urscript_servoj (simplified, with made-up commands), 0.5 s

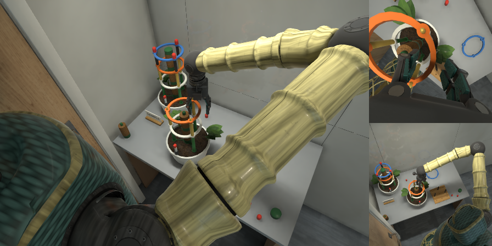R joints 111 35 55 114 -83 -63 56, 656 -93 341, 0 1 -100, 28 -96 -1, 62. Torso joints 802. Base. Camera 37 -346 1051, 56 30 -77, 37 -93 -10
servoj([1.9289, 0.6079, 0.9660, 1.9979, -1.4476, -1.0935, 0.9827])
rq_move(115)
set_torso([0.802])
set_base([0.000, 0.000, 0.0000])

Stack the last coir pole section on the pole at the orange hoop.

servoj([1.9717, 0.6143, 1.0058, 2.0062, -1.3925, -1.1440, 0.9598])
set_torso([0.801])
set_base([0.000, 0.000, 0.0001])
